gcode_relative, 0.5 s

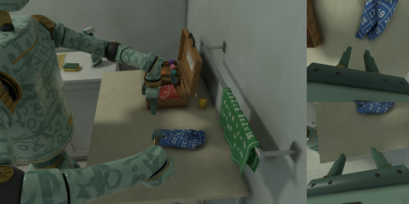R 450 -299 179, 1 58 -81, 100 -1 0, 69. L 483 54 134, 0 -1 -100, -20 -98 1, 35. Base. Camera 437 -788 805, 4 80 -60, 100 -8 -4

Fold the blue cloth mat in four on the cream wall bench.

T2 G91 G1 X6.6 Y-4.2 Z-38.4 A0.0 B0.1 C-1.9 S42.8
